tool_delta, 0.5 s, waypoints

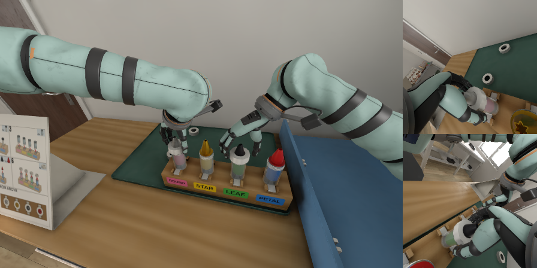R 84 264 282, 0 100 -1, -100 0 0, 57, tips 13 4 105, 18 74 105, 4 74 105. L -88 264 327, 1 100 0, 71 -1 -71, 57, tips 13 -4 105, 18 -74 105, 3 -74 105. Base. Head 14 21. Camera 1275, -4 57 82, 100 6 0

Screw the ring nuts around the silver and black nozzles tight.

R500501500500500478474t500510500i500491500m500493500 L500500499501500477474t500492500i500508500m500507500 B500500500 E500500
